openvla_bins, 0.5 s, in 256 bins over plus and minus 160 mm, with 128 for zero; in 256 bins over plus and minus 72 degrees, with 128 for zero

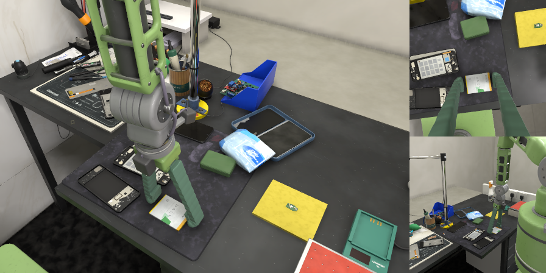R -71 156 731, 7 65 75, 84 37 -40, 96. Camera 1387, 2 -74 -67

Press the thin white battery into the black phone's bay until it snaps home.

128 128 128 128 128 128 134
